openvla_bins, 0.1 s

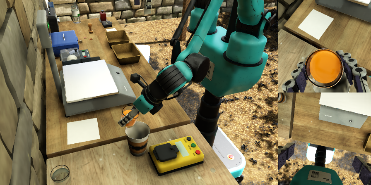R 11 -331 921, 0 80 60, -31 -56 76, 116. L -39 86 822, -50 48 72, 52 -51 69, 56. Camera 717, 0 -81 -59

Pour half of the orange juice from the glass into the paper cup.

128 128 128 128 128 128 255 128 128 128 128 128 128 105
